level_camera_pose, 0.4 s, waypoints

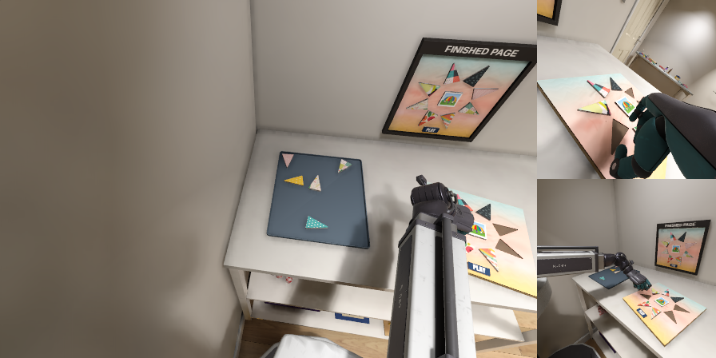R 543 723 396, 15 98 9, 99 -15 -7, 23, tips 16 19 106, 16 77 105, 6 37 87, -9 31 78, -18 32 70. Base. Camera 770, 0 78 62, 100 0 0
R636681349515598509599485493023t500500500i500500500m500500500r500500500l500500500 B500500500

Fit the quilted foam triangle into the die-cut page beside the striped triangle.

R606681378512595529596496474023i499500500m500499499r500500499
